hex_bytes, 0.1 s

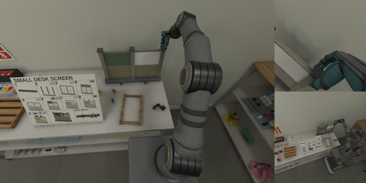R 158 407 631, -13 99 -2, -8 1 100, 40, tips 13 13 104, 17 65 105, 3 66 105. Base. Camera 694, 0 81 59, 100 0 0

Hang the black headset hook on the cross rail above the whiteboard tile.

7F47F776F7ED80D8197FB7FF80F8008007F2800800800800800800800
